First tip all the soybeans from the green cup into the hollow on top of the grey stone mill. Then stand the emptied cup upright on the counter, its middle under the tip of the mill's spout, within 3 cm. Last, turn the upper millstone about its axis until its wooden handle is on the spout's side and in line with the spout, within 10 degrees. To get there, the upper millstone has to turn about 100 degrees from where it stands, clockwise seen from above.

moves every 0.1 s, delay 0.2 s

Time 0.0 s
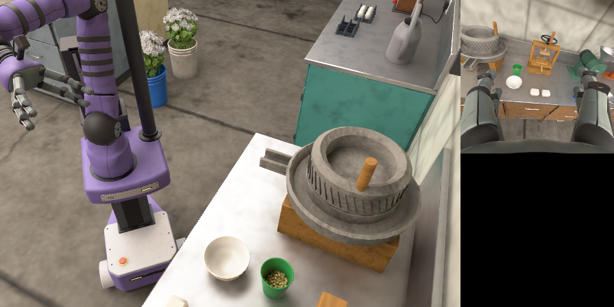C544 R412615404578537450456474414126t518426647i518574647m482574647r482426647e403602508

hold
R503503499501500501500
R508507497502499503500
R517515493505498506500t500502501i500497501m500497501r500503501
R526524488508497509500t500508503i500489504m500489504r500511504
R532529485509497511500t500503500i500498500m500498500r500502500
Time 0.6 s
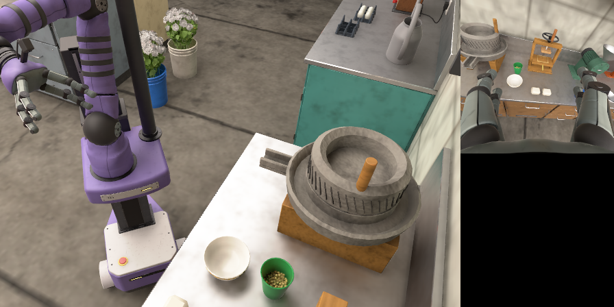C544 R415617403577541451458475413126t518426647i518574647m482574647r482426647e403602508

R535532485509496513500t500508502i500487503m500487503r500513503
R536533485509496514500t500498498i500503498m500503498r500497498
R537533484509497514500t500500499i500500499m500500499r500500499
R537533484508497513500t500507501i500490502m500490502r500510502
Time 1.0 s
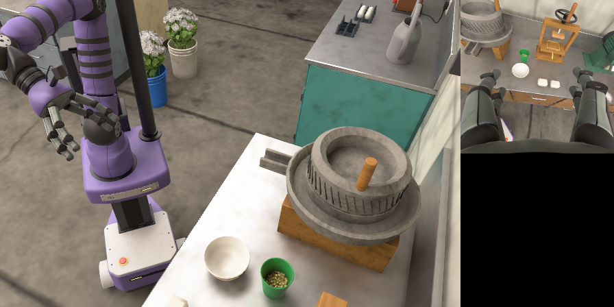C544 R429631397571560463467481407116t518433649i518565649m482565649r482435649e404600502

R537534486508498512500t500501499i500502498m500502498r500498498
R537534487507499510500t500503500i500499500m500499500r500501500
R537534488505500509500t500507501i500491501m500491501r500509501
R537535489504502507500t500500499i500502498m500502498r500498498
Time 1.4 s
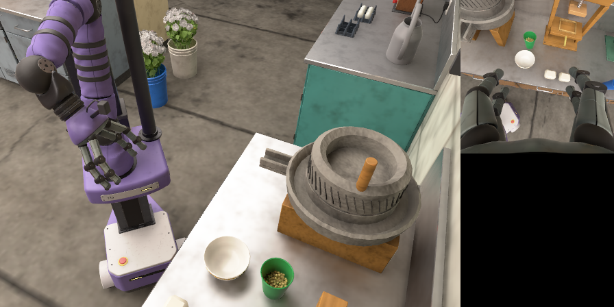C544 R445647390559577474474488404111t518436648i518562649m482562649r482438649e404596491

R537535491503503504500t500502500i500499500m500499500r500501500
R536536493503504502500t500505500i500494500m500494500r500506500
R536536494502506500500t500498499i500503498m500503498r500497498
R536537495501507498500i500504498m500504498r500496498
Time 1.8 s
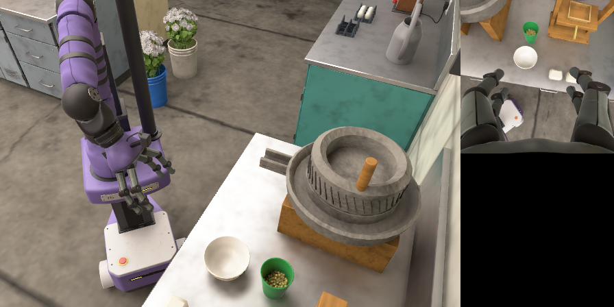C544 R461663386551583478472492404108t518438648i518562648m482562648r482438648e405594479

R536537496500508495500
R535538497499509494500
R535538498499510494500
R536538498499510494500
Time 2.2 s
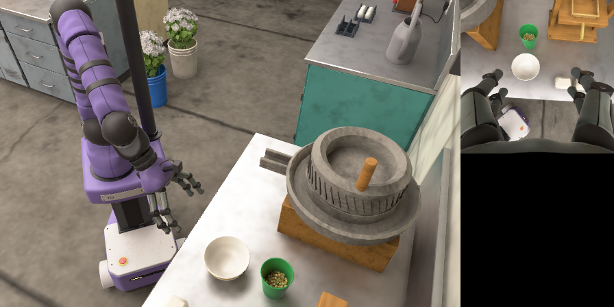C544 R477679383552582474462495408112t518436647i518564647m482564647r482436647e406594466

R536538497498510493500
R535538497498508493500
R534537498497507492500
R532537498496505492500e509525439
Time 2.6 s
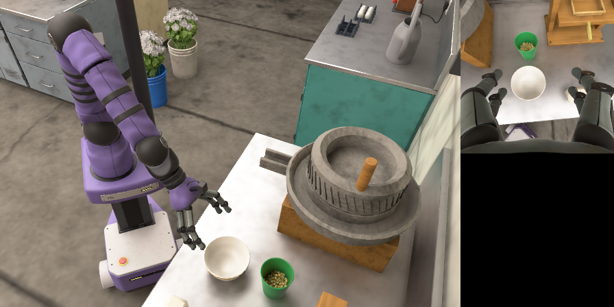C544 R493696382555576465449497414113t518436647i518564647m482564647r482436647e409596450

R530536497496503491500e508533434
R529535498495500489500e506541432
R525533498493497488500
R518526499494496490500
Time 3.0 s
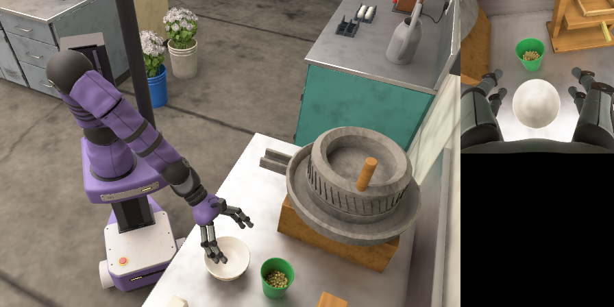C544 R508712381561567458444500417113t518436647i518564647m482564647r482436647e414607424

R511517499496497493500
R505509500497498496500
hold
R500501500
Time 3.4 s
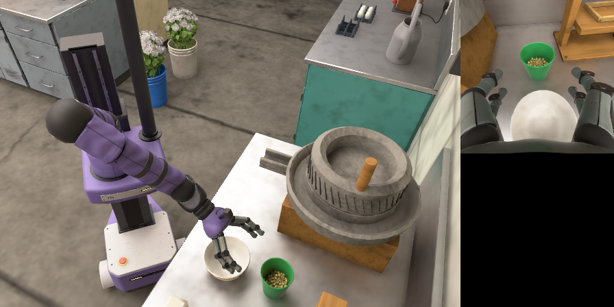C544 R516721380571555457448500414113t518436647i518564647m482564647r482436647e416624403

hold
Rt500501500i500499500m500499500r500501500
R502502499
R505505496t500502500
R512510492t500503501i500497501m500497501r500503501
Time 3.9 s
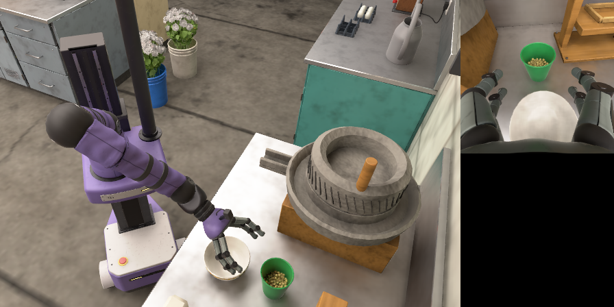C544 R516722380572555457449500414112t518436647i518564647m482564647r482436647e416626401

R519515488t500507501i500491502m500491502r500509502
R523519486t500500501i500499500m500499500r500501500
R524519485t500502501i500495501m500495501r500505501
R522517486t500499499i500501499m500501499r500499499
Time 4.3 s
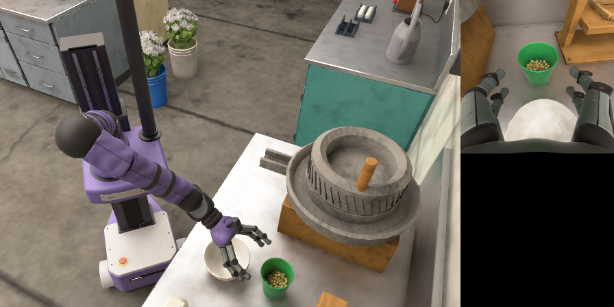C544 R523727376572555457449500414102t518441647i518559648m482559648r482441648e420631398

R519515488t500502499i500498499m500498499r500502499
R516512490t500503499i500498499m500498499r500502499
R514510491t500501500i500500499m500500499r500500499
R511508494t500505501i500494501m500494501r500506501
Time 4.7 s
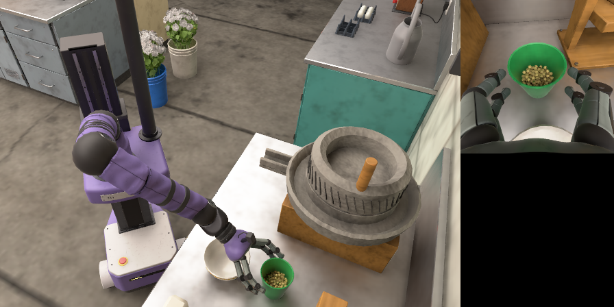C544 R532735370572555457449500414100t518441647i518558647m482558647r482442647e428640394

R507505496t500501500i500498500m500498500r500502500
R504502498t500502500i500496501m500496501r500504501
Rt500505500i500491500m500491500r500509500
R500500500t500500499i500499500m500499500r500501500
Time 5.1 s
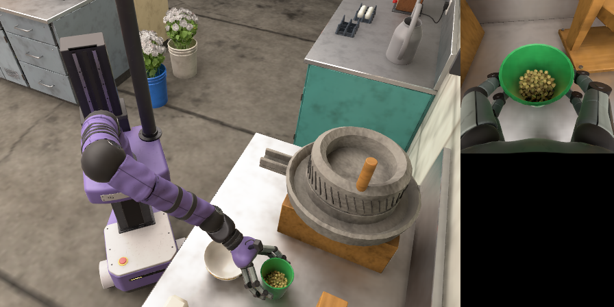C544 R536738367572555457449500414093t518445647i518554647m482554647r482446647e432645393

Rt500504500i500493500m500493500r500507500
Rt500500499i500499499m500499499r500501499
Rt500504500i500497499m500497499r500503499
Rt500504500i500496500m500496500r500504500
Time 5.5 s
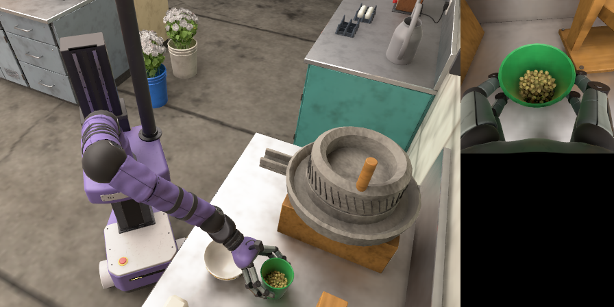C544 R536738367572555457449500414085t518447647i518549647m482549647r482451647e432645393

Rt500505500i500495500m500495500r500505500
Rt500505500i500495500m500495500r500505500
Rt500504500i500501500m500495500r500505500
Rt500499500m500495500r500499500
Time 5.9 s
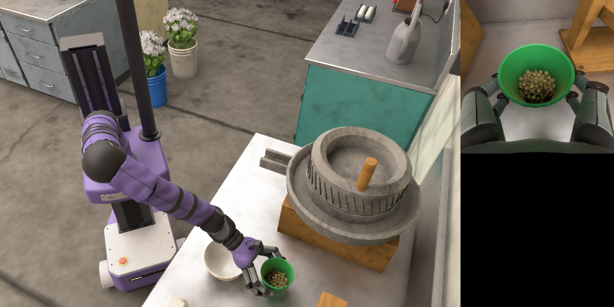C544 R536738367572555457449500414078t518452647i518546647m482544647r482455647e432645393

Rm500495500r500499500
Rt500503500i500494500r500505500
Rt500509500i500488499m500491499r500512499
Rt500513499i500483498m500486498r500518498
Ri500483498m500485498
Rm500484498
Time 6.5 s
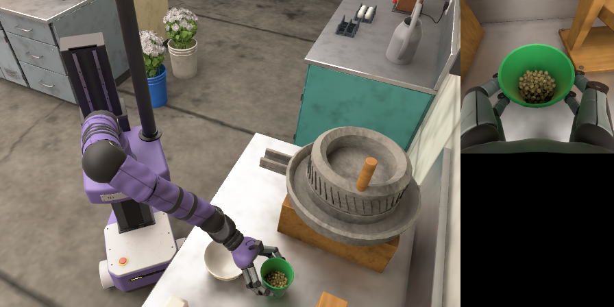C544 R536738367572555457449500414075t518454647i518545647m482541647r482457647e432645393

Ri500484499
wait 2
R499495501
R499489501
R499476503t500512499i500482498m500482497r500519497
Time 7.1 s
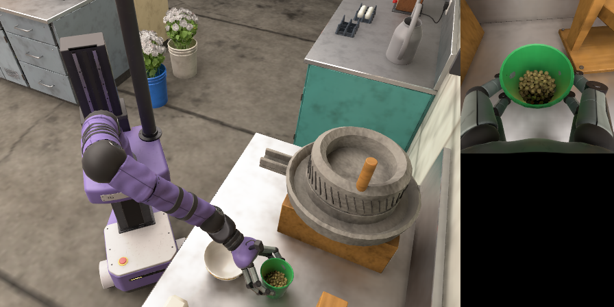C544 R536738367572555457449500414070t518457646i518543646m482539647r482459646e432645393

R500465506
R503455511500498500500
R506450514500497500500
R508448516500496500500
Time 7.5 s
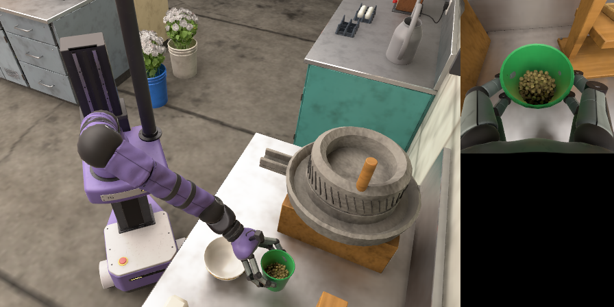C544 R536726369572555457449500414069t518458646i518543646m482539647r482460646e431637397

R509448519501495500500
R510449520501493499500
R511450522500492499500
R512451522500492500500
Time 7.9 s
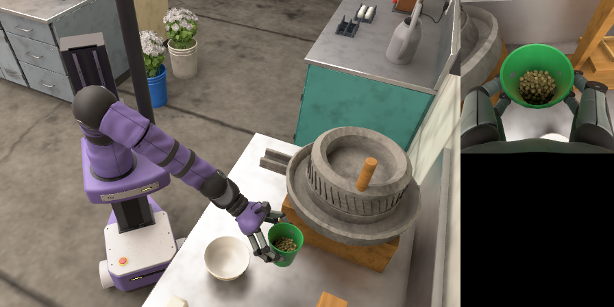C544 R540703377575555463455500411069t518458646i518543646m482539647r482460646e428620410

R514451525500491500500
R514451525500491499500
R513451524500491499500
R514452524500491499500
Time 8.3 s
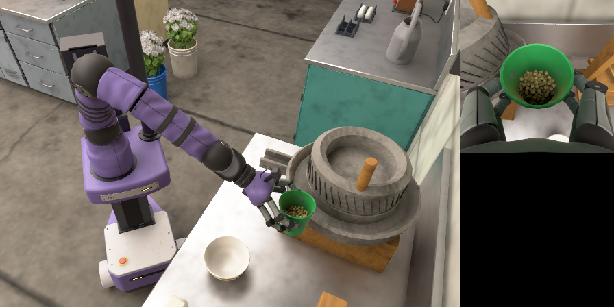C544 R546682387580554473467501406069t518458646i518543646m482539647r482460646e427609425

R515454525501491499500
R516458526502491499500
R518463527502491499500
R521470528504491499500
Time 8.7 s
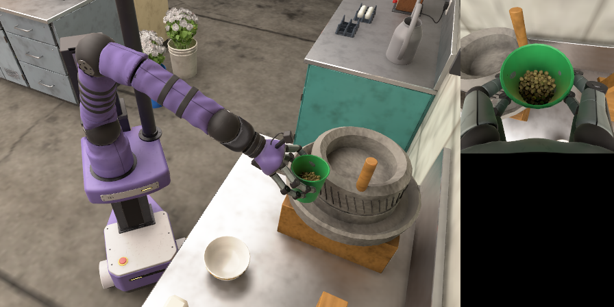C544 R553662398583553484480502402069t518458646i518543646m482539647r482460646e427603438

R524477530506492499500
R527484532507492499500
R529490534508491499500
R531497535510491500500
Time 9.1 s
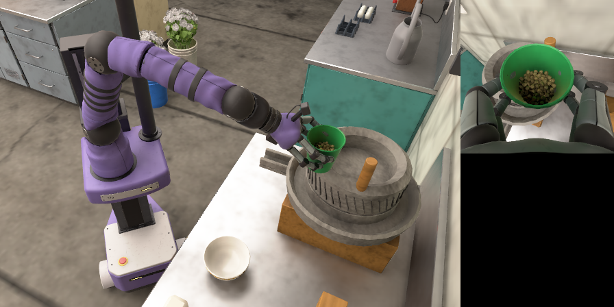C544 R563650412585553499493509401069t518458646i518543646m482539647r482460646e431603441

R534503536512492500500
R536508539513492501500
R536510539513492502500
R536510537512492503500
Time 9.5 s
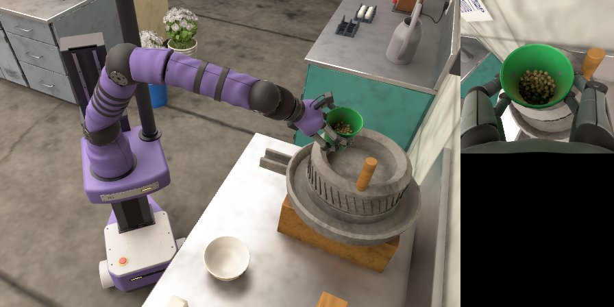C544 R577649428584552518506525403069t518458646i518543646m482539647r482460646e442610438

R533510535511492503500
R525508526509494502500
R515504517506496502500
R506501508
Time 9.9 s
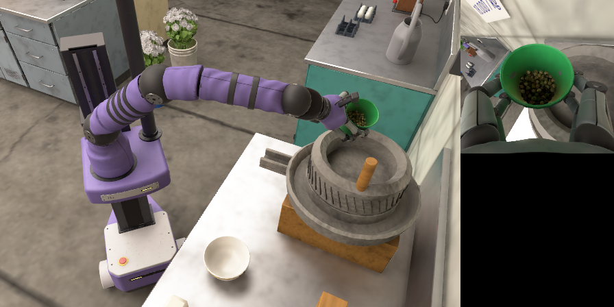C544 R592654444578551537515542411069t518458646i518543646m482539647r482460646e460622437

hold
hold
hold
R500499500
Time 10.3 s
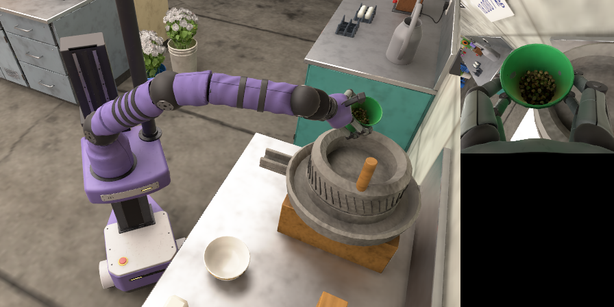C544 R595655447576550541517545412069t518458646i518543646m482539647r482460646e466628438

hold
hold
hold
hold
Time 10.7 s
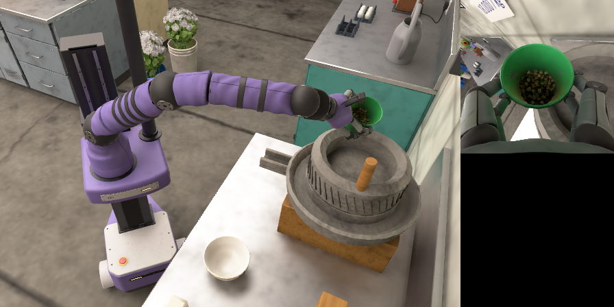C544 R595655447576550540517545412069t518458646i518543646m482539647r482460646e465628438

hold
hold
R500499500503502501500
R500499499505503502500
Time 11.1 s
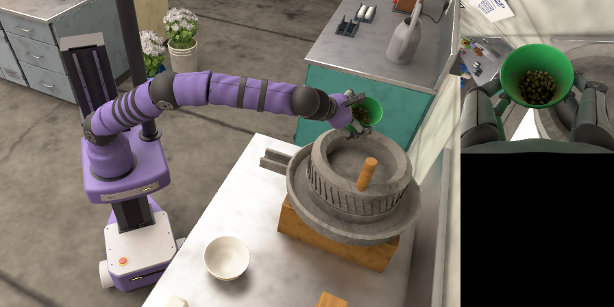C544 R595655447576550540517545412069t518458646i518543646m482539647r482460646e465628438

R500500499509505503500
R501500498513508505500
R501500498515509506500
R501500499515509506500
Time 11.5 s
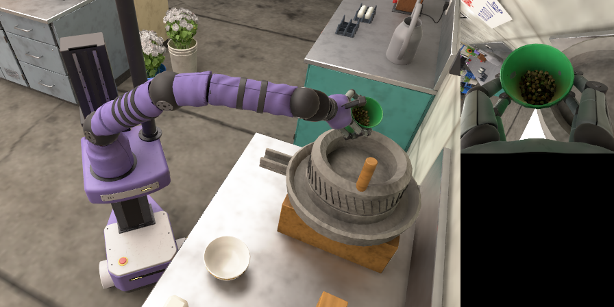C544 R595655447577549541509555417069t518458646i518543646m482539647r482460646e465628438

R501500498515509507500
R500499498516509507500
R501500498516509506500
R501500498516509506500
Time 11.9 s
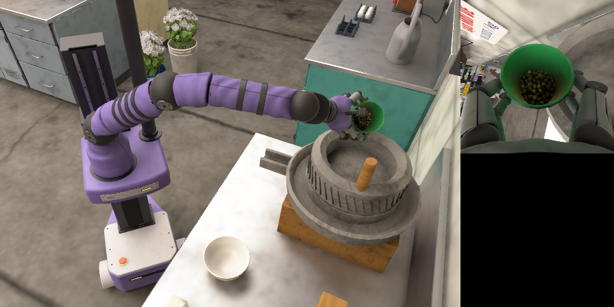C544 R596655446578547541492573432069t518458646i518543646m482539647r482460646e466628438

R501501498516508507500
R500501498516508507500
R500501498516508506500
R500501497516508506500
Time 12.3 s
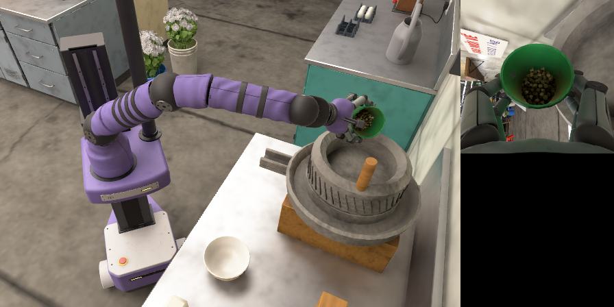C544 R596655445579544542477586454069t518458646i518543646m482539647r482460646e466628437

R501502497516508506500
R501503496516508506500
R500502496516508507500
R500502496516508507500
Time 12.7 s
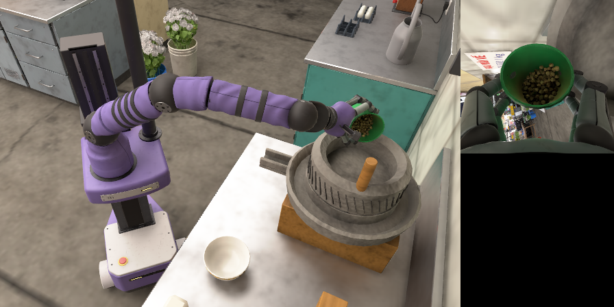C544 R597656444581541543465591479069t518458646i518543646m482539647r482460646e465628436

R500502497516507506500
R500502497516507506500
R500501497517507507500
R500500498517507507500
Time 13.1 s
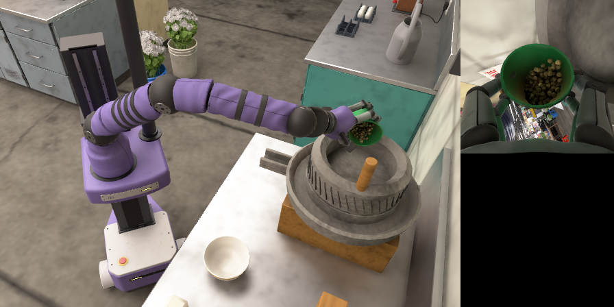C544 R597657442582538543455589506069t518458646i518543646m482539647r482460646e465629435

R500500497516507507500
R500499497516507507500
R500499498516507507500
R500500498516507507500
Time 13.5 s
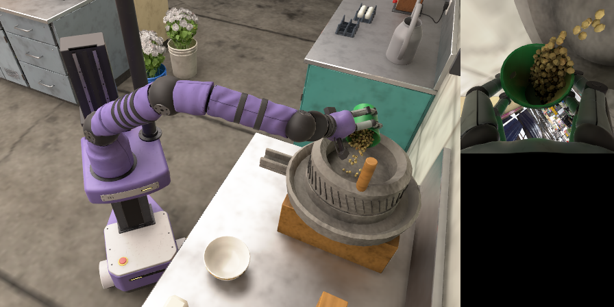C544 R597658441583536544448579533069t518458646i518543646m482539647r482460646e465629435

R500500497517506507500
R499500497517506507500
R500500497516506506500
R500499498514505506500
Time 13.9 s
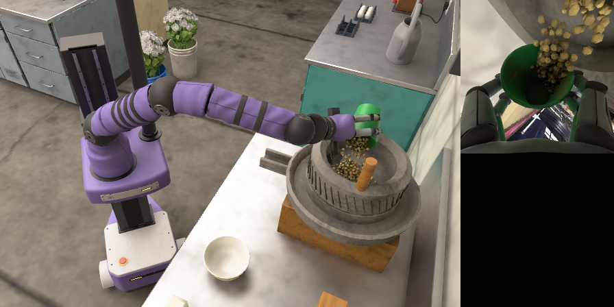C544 R597658439583533544445561557069t518458646i518543646m482539647r482460646e465629434

R500500498511504505500
R500500499507503503500
R499499500503501501500
hold
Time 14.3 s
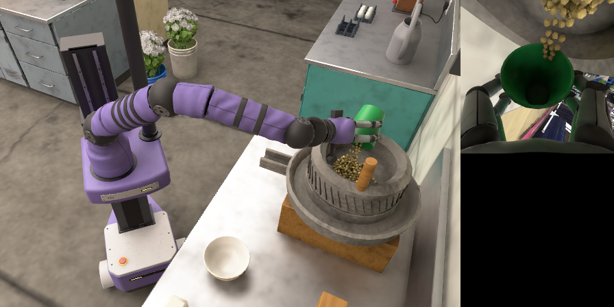C544 R597658438584531544446544571069t518458646i518543646m482539647r482460646e465630434

R500500500500500500500
hold
hold
hold
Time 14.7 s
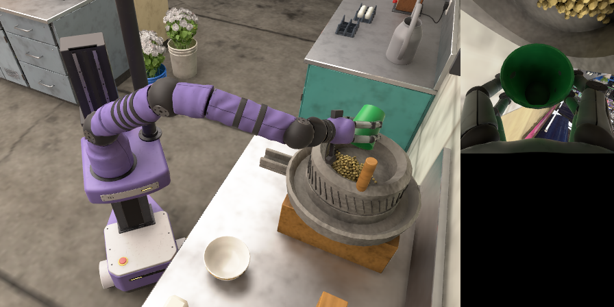C544 R597658438584531544446543573069t518458646i518543646m482539647r482460646e465630434

hold
hold
R497498503498501499500
R492496506495503498500
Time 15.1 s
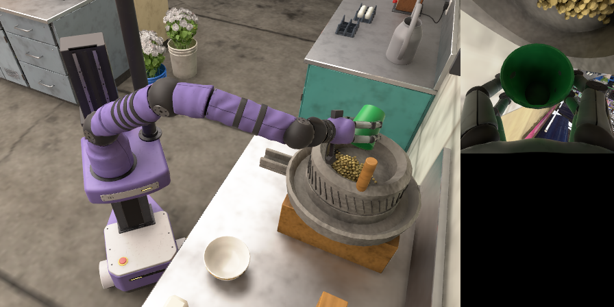C544 R597658438584531544446543572069t518458646i518543646m482539647r482460646e465630434

R486492511491507497500
R481491515488509497500
R477490519486510498500
R476490519485511498500
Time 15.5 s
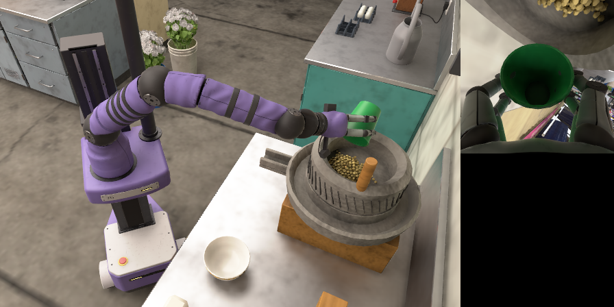C544 R593656442588532535453552571069t518458646i518543646m482539647r482460646e460623436

R476490519484510499500
R477491519484510500500
R477491521484510501500
R477492520484510502500e479481539
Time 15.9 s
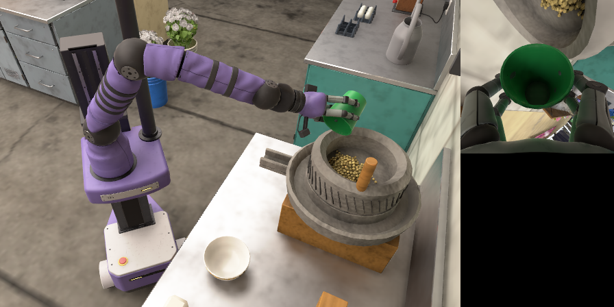C544 R583651449593535513465569564069t518458646i518543646m482539647r482460646e446609444

R477490520484510502500e480483544
R477490520485510503500e481488533
R477491519486510505500
R477494518486510506500
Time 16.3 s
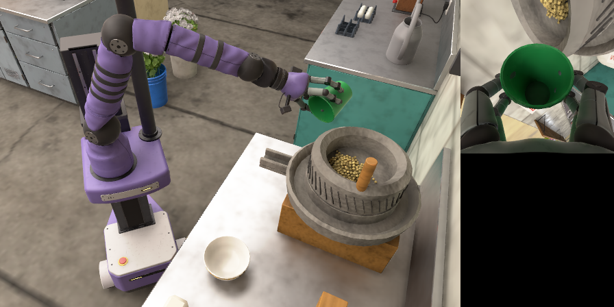C544 R573647458592538491472582550069t518458646i518543646m482539647r482460646e437601459

R477497518485509507500
R477500517485507508500
R478506517486506509500
R477512517487505509500
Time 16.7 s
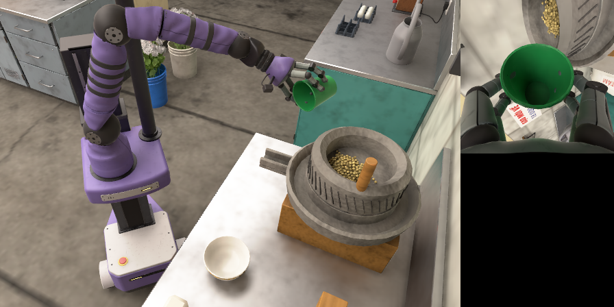C544 R563645465585542469469588535069t518458646i518543646m482539647r482460646e431599466

R477519517487504510500
R477525515487502511500
R477533515487501512500
R476538514487500513500
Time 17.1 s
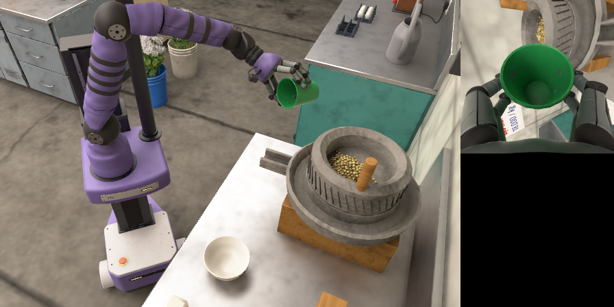C544 R552652472576546455458589520069t518458646i518543646m482539647r482460646e430598470

R475542512488498514500
R475545511489497514500
R475547512489497514500
R475548513489497515500
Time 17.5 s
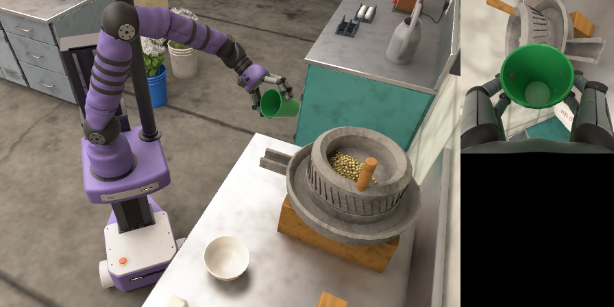C544 R541669477568551447441581503069t518458646i518543646m482539647r482460646e434600473

R475548512490497515500
R475547511491496515500
R477546509491496515500
R479544507491496515500
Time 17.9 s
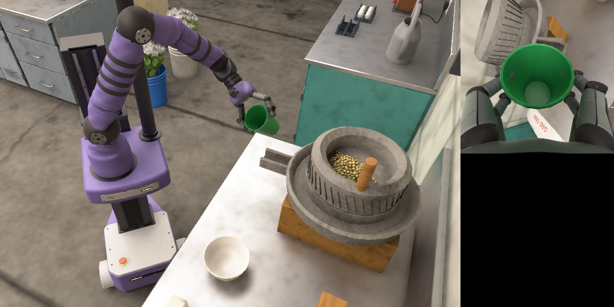C544 R530691482559556442425565487069t518458646i518543646m482539647r482460646e442603476

R484542503491495515500
R488539498491494514500
R493536492491494513500
R498533487490494512500
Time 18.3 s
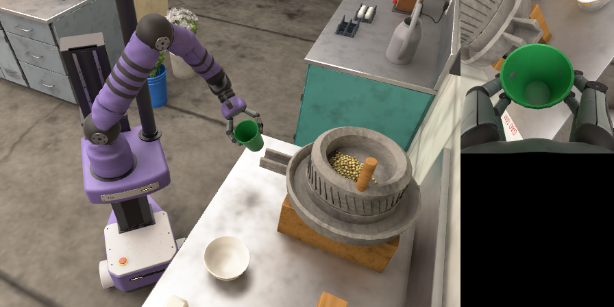C544 R522710485550560438414544474069t518458646i518543646m482539647r482460646e453610480

R504530482489494512500
R508528478489494512500
R513524474489494511500
R515521472489494510500
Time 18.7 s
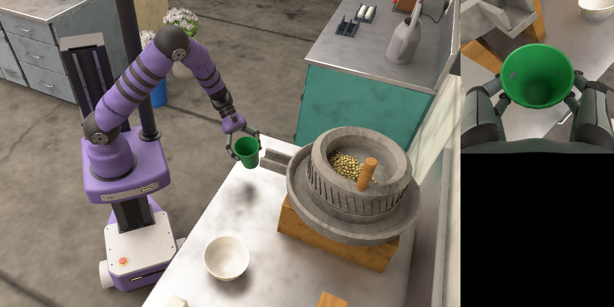C544 R522724478544559433411521460069t518458646i518543646m482539647r482460646e463618482

R514518474492495508500
R512516478494496505500
R510514484497498503500
R507512489499499501500
